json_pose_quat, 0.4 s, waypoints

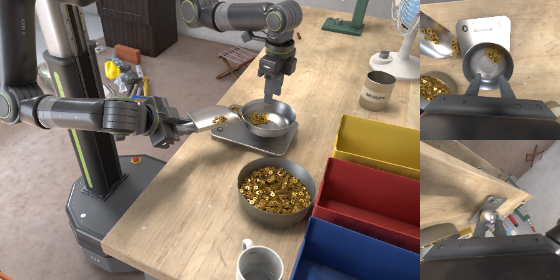R 438 -185 104, 27 78 -57, -66 58 48, 17. L 595 7 132, 0 0 -100, 16 99 0, 40. Camera 796 -787 644, -34 69 -64, 90 44 0
{"right": {"position": [0.438, -0.185, 0.104], "rotation": [0.278, -0.267, 0.844, 0.372], "gripper": 0.017}, "left": {"position": [0.595, 0.007, 0.132], "rotation": [0.001, -0.082, -0.997, 0.000], "gripper": 0.040}}

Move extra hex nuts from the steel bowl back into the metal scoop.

{"right": {"position": [0.439, -0.185, 0.104], "rotation": [0.279, -0.267, 0.844, 0.373], "gripper": 0.000}, "left": {"position": [0.601, 0.015, 0.071], "rotation": [-0.003, 0.015, -1.000, 0.001], "gripper": 0.021}}
